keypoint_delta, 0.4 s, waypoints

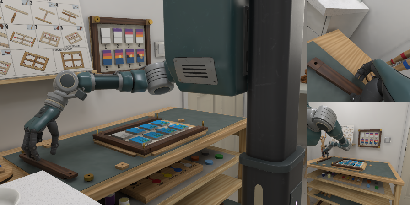R -334 296 801, -1 100 1, -63 0 -78, 38, tips 15 20 124, 23 73 126, 6 73 125, -10 40 66, -21 39 59. Base. Camera 357, -1 19 98, 100 4 0

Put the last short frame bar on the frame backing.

R497530501505500502499500495t500499501i500501500m500501500r500499500l499500500 B500500500
